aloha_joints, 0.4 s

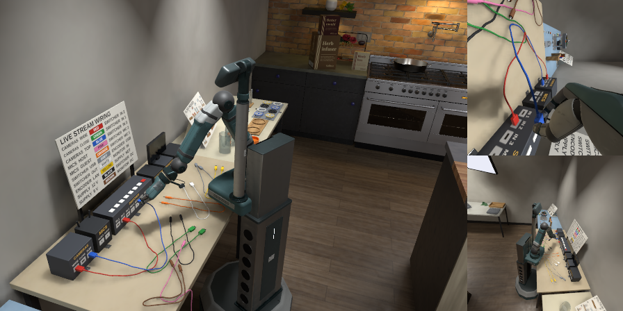R joints -73 17 131 -23 -59, 239 502 1009, 64 31 -71, -44 90 0, 7, tips 15 30 124, 16 60 125, 7 45 63. Torso joints 647. Base. Camera -1049 1257 2043, 61 -64 -48, -71 -70 3
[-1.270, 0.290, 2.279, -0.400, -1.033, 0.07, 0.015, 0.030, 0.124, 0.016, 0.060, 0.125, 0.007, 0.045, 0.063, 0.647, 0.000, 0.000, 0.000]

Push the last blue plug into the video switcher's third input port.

[-1.271, 0.289, 2.281, -0.402, -1.033, 0.00, 0.018, 0.057, 0.114, 0.021, 0.034, 0.114, 0.007, 0.045, 0.063, 0.647, 0.055, 0.001, 0.035]
